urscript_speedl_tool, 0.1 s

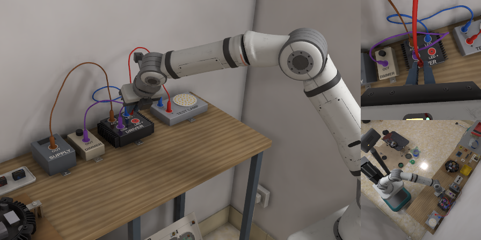R -113 720 1190, -31 82 48, 88 5 47, 11. Camera 850, 2 54 84, 100 -4 0

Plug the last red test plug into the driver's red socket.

speedl(in_tool([0.036, 0.078, 0.140, 0.00, 0.03, -0.03]), a=5)
rq_move(255)
